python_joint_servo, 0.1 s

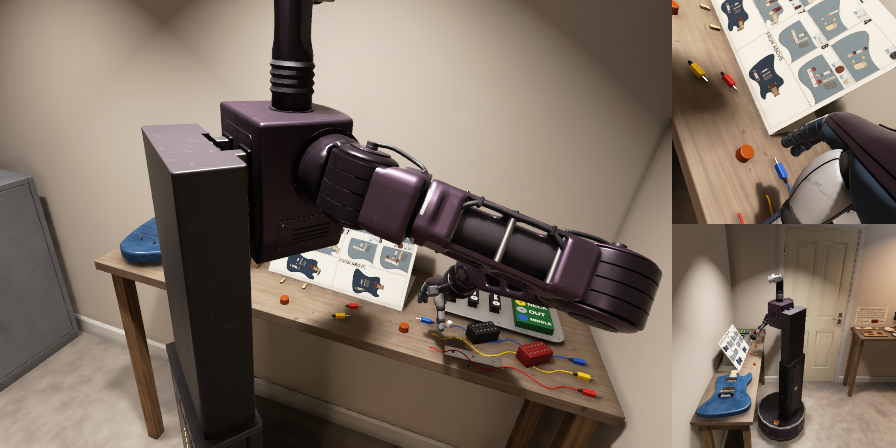R joints 75 56 -115 121 54 -27 9, 363 -95 120, 1 0 -100, 34 94 1, 81, tips 13 -8 104, 20 87 105, 6 87 105, -8 34 55, -18 33 50. Torso joints 838. Base. Camera -210 -536 657, 50 75 -44, 85 -53 7
arm.servo_j([1.305, 0.972, -2.009, 2.114, 0.948, -0.467, 0.157])
arm.gripper.move(0.081)
arm.move_thumb(0.013, -0.008, 0.104)
arm.move_index(0.020, 0.087, 0.105)
arm.move_middle(0.006, 0.087, 0.105)
arm.move_ring(-0.008, 0.034, 0.055)
arm.move_little(-0.018, 0.033, 0.050)
torso.move(0.838)
base.move(0.000, 0.000, 0.000)

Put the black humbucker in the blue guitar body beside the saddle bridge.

arm.servo_j([1.247, 0.970, -1.909, 2.058, 0.874, -0.512, 0.322])
